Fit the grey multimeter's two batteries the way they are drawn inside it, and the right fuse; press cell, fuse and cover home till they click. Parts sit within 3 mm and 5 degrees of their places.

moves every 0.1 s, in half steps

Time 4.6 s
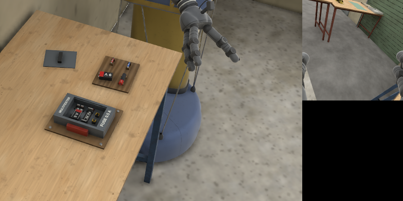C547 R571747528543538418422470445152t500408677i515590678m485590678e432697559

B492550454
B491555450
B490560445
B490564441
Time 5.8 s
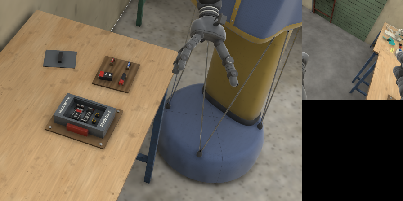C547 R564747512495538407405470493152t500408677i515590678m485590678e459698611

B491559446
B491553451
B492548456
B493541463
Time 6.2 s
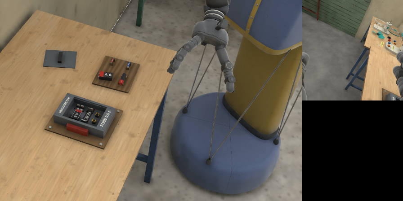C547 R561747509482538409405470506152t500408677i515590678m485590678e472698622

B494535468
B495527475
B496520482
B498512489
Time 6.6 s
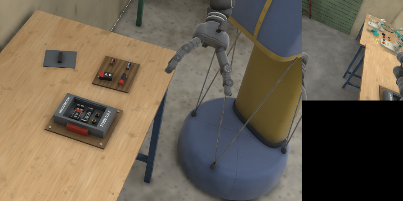C547 R559747507476538411405470513152t500408677i515590678m485590678e479697627

hold
hold
hold
hold
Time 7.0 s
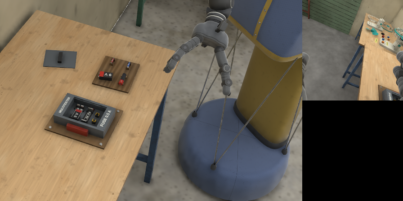C547 R559747508476538411405470513152t500408677i515590678m485590678e480697628

hold
hold
hold
hold
hold
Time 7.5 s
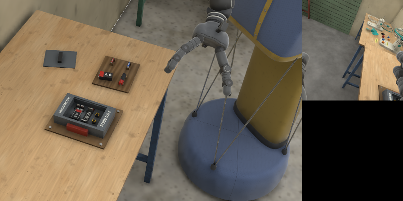C547 R559747507476538411405470513152t500408677i515590678m485590678e480697627

hold
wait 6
R503498500t500501500i500499500m500499500
R494504509502504493500t500509500i500491500m500491500
R483510518506508485500t500512500i500488500m500488500
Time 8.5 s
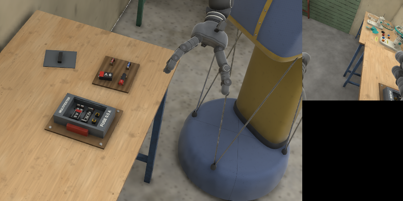C547 R558748509475540412405474515149t500413677i515585679m485585679e480697628

R467518529509512476500t500511500i500489500m500489500e481492552
R453524540511518467500t500509499i500490499m500490499e480466570
R443528550514524462500t500507500i500489500m500489500e479468578
R438532554515528459500t500506500i500489500m500489500e477490580
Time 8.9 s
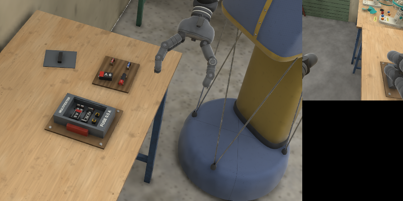C547 R546754518475553419404496528123t500425677i515571678m485571678e476691640

R436536555517530460500t500506500i500489500m500489500
R435534553517532460500t500507500i500489500m500489500e482502573
R435534553517534462500t500507500i500489500m500489500e493468570
R435534553517536465500t500508500i500489500m500489500e496464565
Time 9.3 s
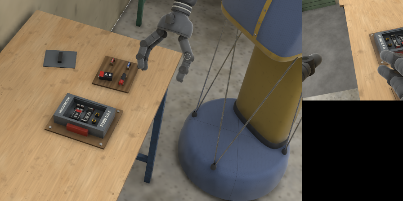C547 R531763530474569432416519551103t500433677i515558678m485558678e473688656

R436532555518538467500t500508500i500489500m500489500e493486560
R436536555516540468500t500509499i500488497m500488497e498480554
R434536552516542471500t500509499i500488492m500488492e503464548
R435534553517542472500t500509500i500488487m500488487e503478540
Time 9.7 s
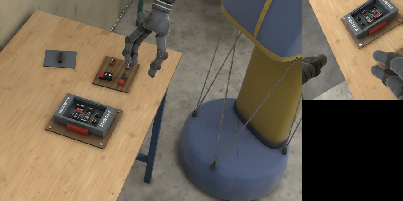C547 R517772543475582449442529576077t500443676i515543673m485543673e473682667

R435534553518544474500t500509501i500488485m500488485e503476535
R435536553518546477500t500512494i500489489m500489489e506470525
R437538552517546480500t500512490i500490494m500490494e505480516
R439542548517546480500t500512486i500491498m500491498e507474510
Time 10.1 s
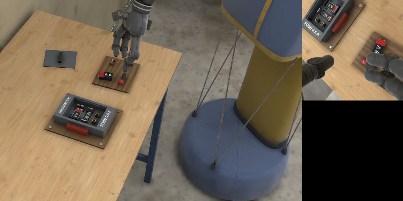C547 R502781555476592468476526594050t500458670i515530660m485530660e474677674

R447548542517540480500t500512486i500494499m500494499e504488505
R458550534517532482500t500510491i500496500m500496500e496514501
R471550524514524485500t500508496i500498500m500498500e490534497
R479542516510518487500t500506499e491532494
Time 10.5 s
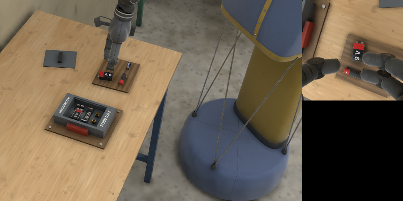C547 R493792562484597483501517598033t500469659i515525660m485525660e473678674

R488532511507514490500t500505500e494526495
R495520506507510492500t500504500
R500508503t500505499i500498499m500498499
Rt500501500i500499500m500499500
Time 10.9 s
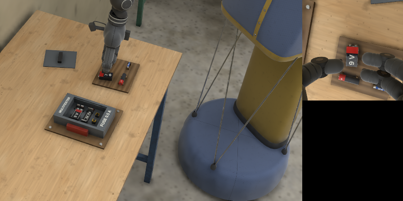C547 R492797564488598488508513599026t500475658i515524660m485524660e472681673

R502498499
R502498499i500501500m500501500
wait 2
R504496499
R506494498
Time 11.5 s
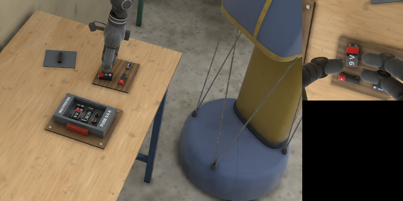C547 R492797564487598488508513599028t500474659i515524660m485524660e472681673

hold
hold
hold
R502504499504500495500e501500492
R499512496508498491500e504490479
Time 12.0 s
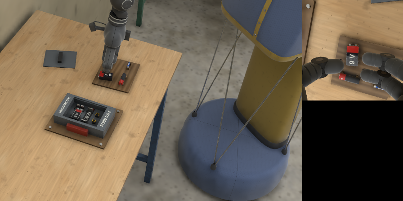C547 R492797563489599489508512599028t500474659i515524660m485524660e473681672

R498518494512498489500e509480466
R498520494513498488500
R499522496512498489500
R499526498508498491500
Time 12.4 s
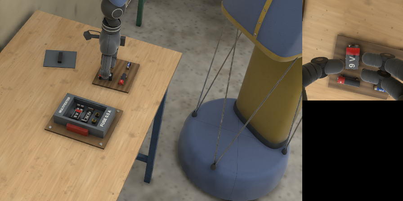C547 R491802562498600498507502600028t500474659i515524660m485524660e474679664

R499522498
R502516499
hold
hold
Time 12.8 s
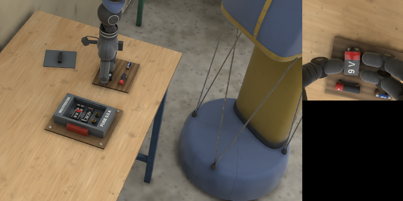C547 R491806562500600499506501600028t500474659i515524660m485524660e473682663

hold
Rt500505500i500495500m500495500
hold
Rt500505500
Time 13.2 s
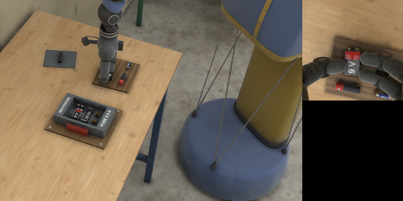C547 R491806562500600499506501600020t500478659i515521660m485521660e473682663

Rt500503500i500495500m500495500
R503498500t500498500i500499500m500499500
Rt500500499
Rt500502498i500498499m500498499
Rt500502499i500499499m500499499
Rt500503499i500497499m500497499
Rt500504499
Rt500504498i500496499m500496499
Rt500505498
Ri500495498m500495498
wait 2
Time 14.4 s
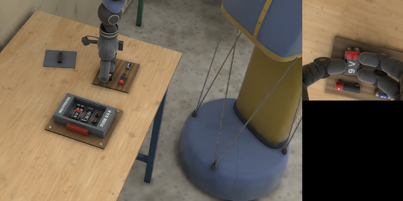C547 R491806562499600499506501600018t500478659i515519660m485519660e473682663

R502490499
R502478499
R501464494498504504500
R499454488492508509500
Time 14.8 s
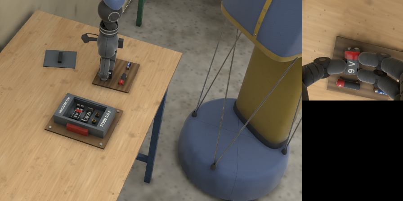C547 R491802562498600499508502600018t500478659i515519660m485519660e474680664

R497446480482514516500e503476528
R493444470474522519500e504478532
R489448461472534519500
R485456454471544514500
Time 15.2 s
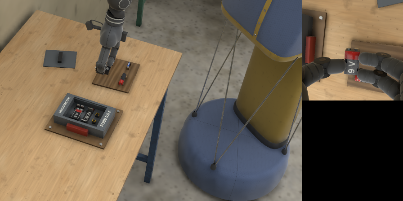C547 R488791556484597483523520595018t500478659i515519660m485519660e475675669

R483468448472552506500
R482480446475556496500
R483488448477560490500e496520478
R483492450480560487500e497520472
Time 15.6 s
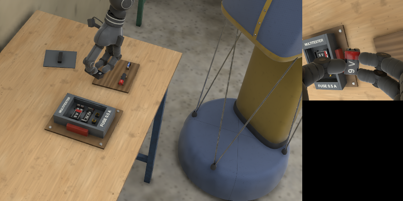C547 R484786544476594474560535572018t500478659i515519660m485519660e474677665

R483496450482560486500e496526471
R483498450481560484500e497526470
R483498450482560483500
R483498450482560483500
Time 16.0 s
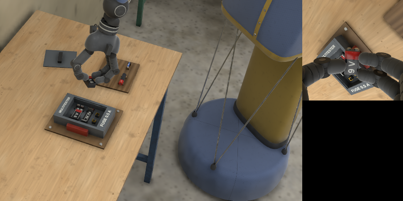C547 R479786533476593473589532533018t500478659i515519660m485519660e474681658

R482500449485560484500
R481504447490560483500
R483510443498558481500e516518421
R484516445510552480500e535484399
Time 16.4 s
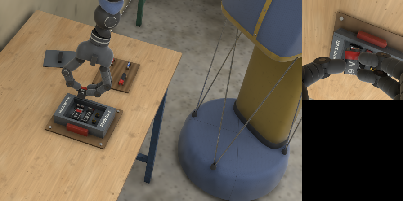C547 R475788522478595477597520488018t500478659i515519660m485519660e476686645

R485524454520538483500e552462382
R488528464525524486500e559464379
R494528479517514492500e545476414
R498524491506506498500e522494459
